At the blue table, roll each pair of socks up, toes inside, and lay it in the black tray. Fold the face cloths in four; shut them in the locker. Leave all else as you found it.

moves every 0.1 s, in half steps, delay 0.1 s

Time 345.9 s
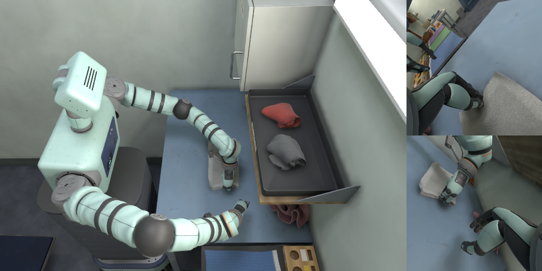C550 R528745358511598514558482579031t513517604i518562605m503562605e466654306 L517762396500598521500479598000t513468606i518461605m503458607e470711464

Lt505463480i497521488m502514492
Lt506462477i496523485m501514491
Lt507465478i497522486m499511493
hold
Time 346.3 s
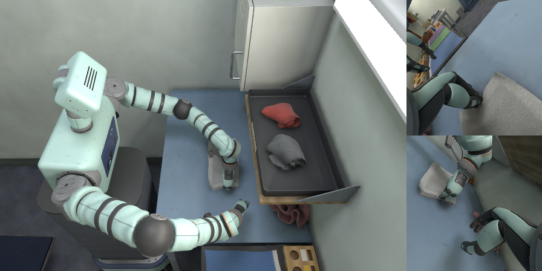C550 R528745358511598514558482579031t513517604i518562605m503562605e466654306 L517762396500598521500479598000t511461604i517463604m504462605e470711464

L498494502m501512493
L497484506496500500500
L497474508492500499500
L497470508490500501500
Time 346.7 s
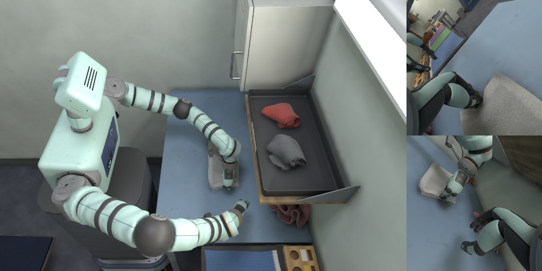C550 R528745358511598514558482579031t513517604i518562605m503562605e466654306 L517761397500598520500480598000t511460603i517464603m504462605e470711465

L497470510490500501500t507467479
L497474514492500499500
L498478516492500499500
L498478516490500501500
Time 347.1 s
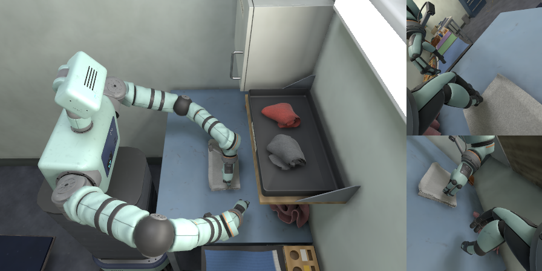C550 R528745358511598514558482579031t513517604i518562605m503562605e466654306 L517756399500599513499487599000t511460603i517464603m504462605e470710470

L498478516490500501500t502503501i500494502m500496500
L496480516492500499500t501503501i501494503
L498480516492500499500m499496501
L498480516490500501500t501494497i500505498m499501499
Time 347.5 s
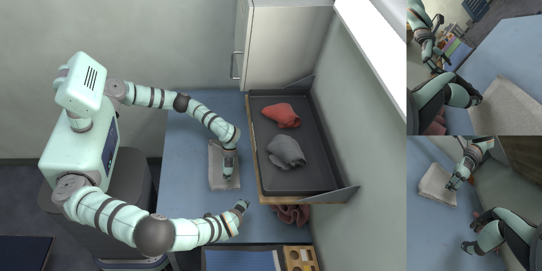C550 R528745358511598514558482579031t513517604i518562605m503562605e466654306 L517751402500600506499494600000t511462604i518459605m503459605e469711475

L496480516492500501500t500499499i500502499m499500500
L497486510t500502500i501499501m500499501
L498494504498502500500m500499501
Lt500501500
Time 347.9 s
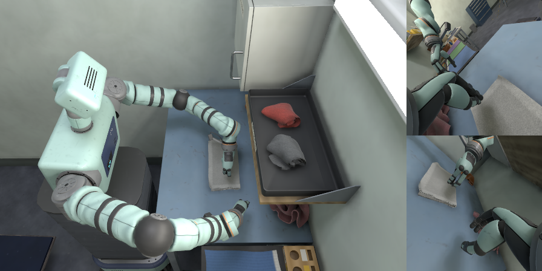C550 R528745358511598514558482579031t513517604i518562605m503562605e466654306 L517748404500600501499499600000t510462603i519460605m502459605e468711478

L498498500500500500500t500499499i500501500
Lt500498499
L498500498t500501500i500499500m500498500
L496506496t500512501i500490502m499490501
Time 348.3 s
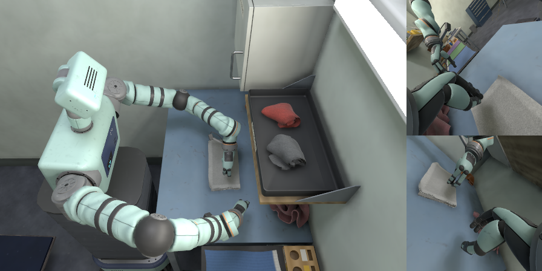C550 R528745358511598514558482579031t513517604i518562605m503562605e466654306 L517748404500600500500500600000t511462603i520458605m502458606e468711478

L496510496t500522501i502481501m500481501
L498510496t500523501i501481501m500484500
L498510496i500484499m501486499
L496510496t500507500i498492499
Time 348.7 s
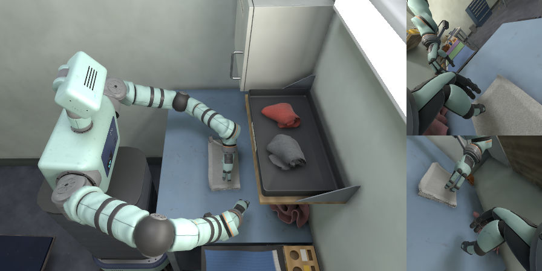C550 R528745358511598514558482579031t513517604i518562605m503562605e466654306 L517751403500600500500500600027t511481604i521441607m502442606e468712477

L496510496t501502500i498497499
L499510494
L499510494
L498510496i499501500m501501500
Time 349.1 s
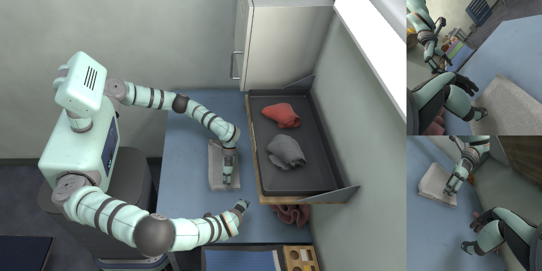C550 R528745358511598514558482579031t513517604i518562605m503562605e466654306 L517754402500600500500500600037t512485604i519436606m503436605e467713475

L498508496
L496508496
L496508498
L498508500
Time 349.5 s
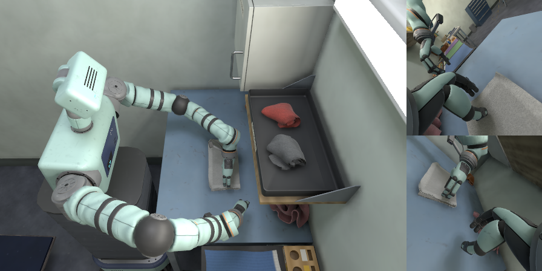C550 R528745358511598514558482579031t513517604i518562605m503562605e466654306 L517757401500600500500500600036t512485604i518437606m504437605e467715474

L498508500
L498506500
L498506502
L498506502
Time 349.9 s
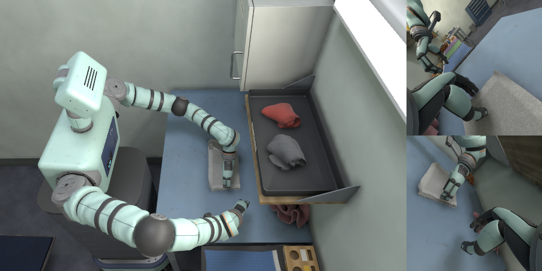C550 R528745358511598514558482579031t513517604i518562605m503562605e466654306 L517759400500600500500500600036t512485604i518437606m504437605e467716473

L498506500
L498504500
L498502502
L498502502
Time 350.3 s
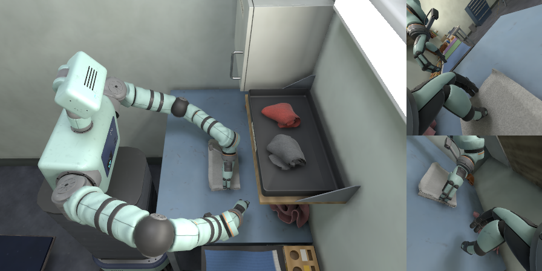C550 R528745358511598514558482579031t513517604i518562605m503562605e466654306 L517761400500600500500500600036t512485604i518437606m504437605e466717473

L498504502
L498504502
Lt501499501
hold
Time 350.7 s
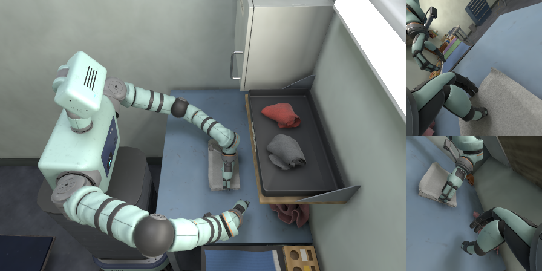C550 R527745358511598514558482579031t513517604i518562605m503562605e466654306 L517762400500600500500500600036t512485604i518437606m504437605e466717473

L498500500t501499500i500500499
hold
Lt501498500i500501500m500501500
L498500502t501495500i500504500m500505500
L498500504
Lt500495500i500505500m500505500
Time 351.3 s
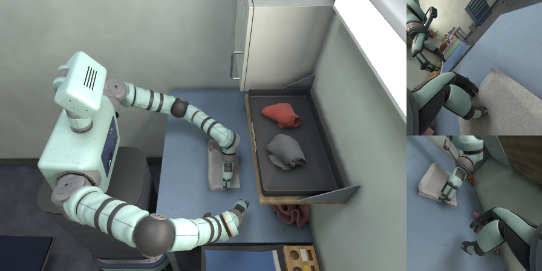C550 R528745358511598514558482579031t513517604i518562605m503562605e466654306 L517762400500600500500500600031t513483605i518439605m504439605e466717472

L498500504t500495500i500504500m500505500
Lt500495500i500504500m500505500
L498500504t500495500i500505500m500505500
L497500506t500494500m500505500
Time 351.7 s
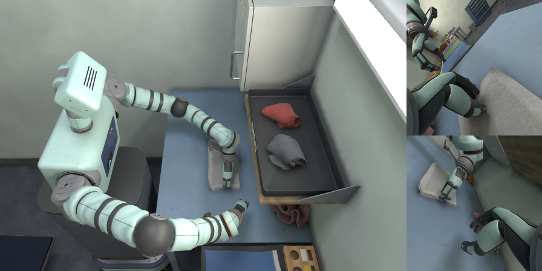C550 R527745358511598514558482579031t513517604i518562605m503562605e466654306 L517762401500600500500500600022t513479605i518443605m504445605e466717473

Lt500494500i500504500m500505500
L498500504t500493499i500505500m500505500
L498500504t500492499i500505500m500506500
L498500504t500492499i500505500m500506499
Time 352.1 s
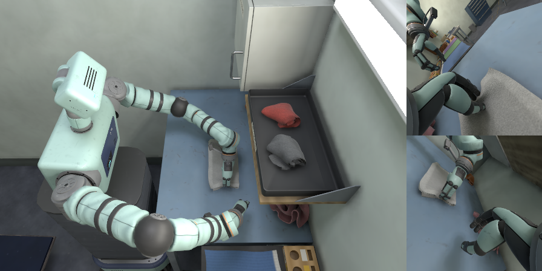C550 R528745358511598514558482579031t513517604i518562605m503562605e466654306 L517762401500600500500500600014t513475605i518448605m504449606e466717473

L497500506i500505500m500506499
Lt500498499i500506500m500507499
Li500507499m500502499
L498502504i500508499
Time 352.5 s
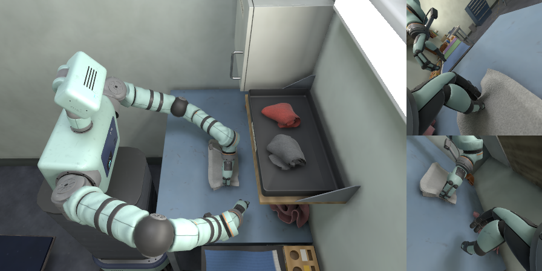C550 R527745358511598514558482579031t513517604i518562605m503562605e466654306 L517762402500600500500500600010t512474605i518452606m504452607e466717474

Li500508498
Li499504499m500502499
Lt502481494i498511495m500507497
Lt504468486i497518490m500511495
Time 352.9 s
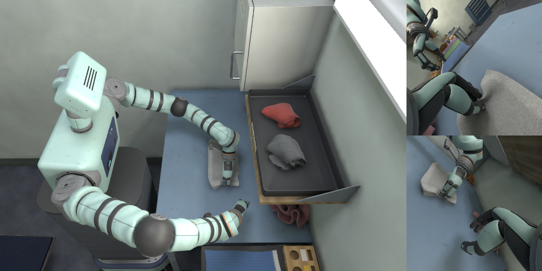C550 R527745358511598514558482579031t513517604i518562605m503562605e466654306 L517762402500600500500500600009t512476605i518456606m504452606e466717474

L498500504t506461479i498524485m501513493
Li498523486
Lt505464480
hold
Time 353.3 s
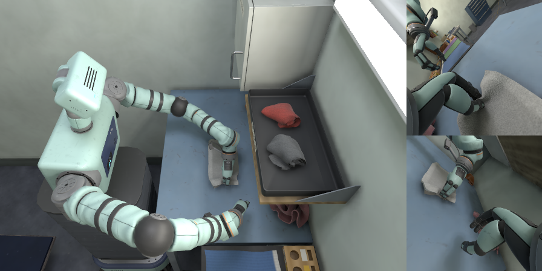C550 R528745358511598514558482579031t513517604i518562605m503562605e466654306 L517762402500600500500500600004t513472604i518457605m508454605e466717474

Li497523487m496512494
Lt505464480
Li497524486m497513493
Lt505463480
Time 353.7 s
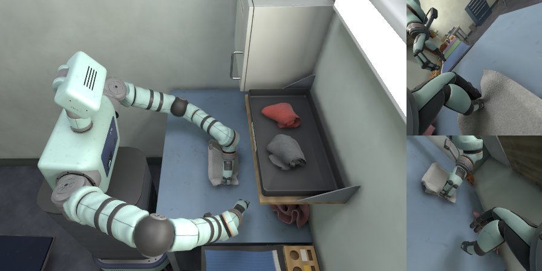C550 R527745358511598514558482579031t513517604i518562605m503562605e466654306 L517762402500600500500500600003t512472604i518457605m502455605e466717474

Lt505463480i497524486
L496494502
L496484504m497512494
L497478506
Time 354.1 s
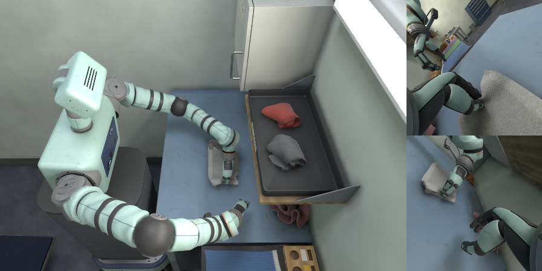C550 R528745358511598514558482579031t513517604i518562605m503562605e466654306 L517761402500600500500500600003t513472604i518458605m507455605e466717474

L497474506
L497474508498500500500t505463479i497525486m502512494
L497476508496500500500
L497478510496500500500
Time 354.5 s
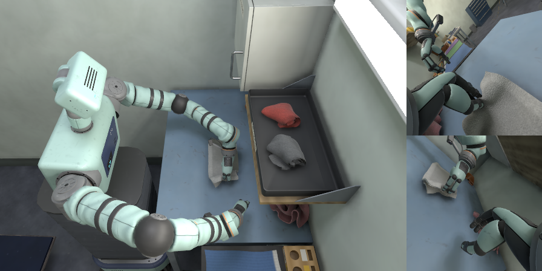C550 R528745358511598514558482579031t513517604i518562605m503562605e466654306 L517756404500600499500501600001t513471604i518458606m503457604e466715476

L499478510496500502500i497525485
L499478510496500502500t505462479
L497478510496500500500
L497484508496500500500
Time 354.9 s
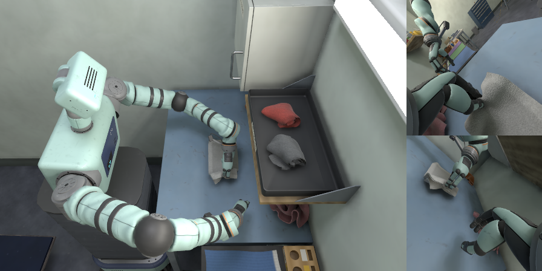C550 R528745358511598514558482579031t513517604i518562605m503562605e466654306 L517752406500600496500504600001t513471604i518458606m505457605e466714479

hold
Li496526485
Lm499513493
hold
R498496504 L498494504
R499494510 L497488514494500499500
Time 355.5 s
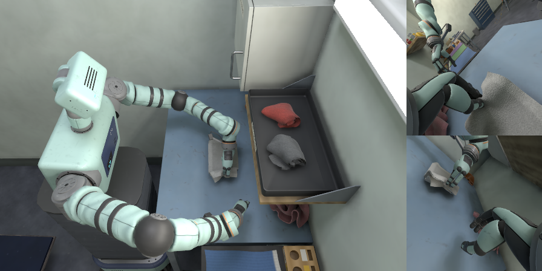C550 R528745358511598514558482579031t513517604i518562605m503562605e466654306 L517751406500600495500505600001t513471605i518458606m505457605e466714480

R502494516 L498482524488500499500
R504494518502498500500 L497480530486500499500
R504494518 L497478530486502501500
R504494518500500498500 L497480528486502501500
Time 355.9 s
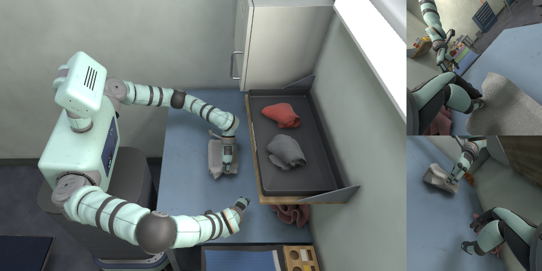C550 R528745361510598515558482580031t513517604i518562605m503562605e467654308 L517748410501599488499512599001t513471605i519458606m505457605e463715485

R502494518 L497480530486500501500
R502496516502500498500 L497484534484500500500
R504494516 L498490538482500500500
R504494518 L498494538482500500500
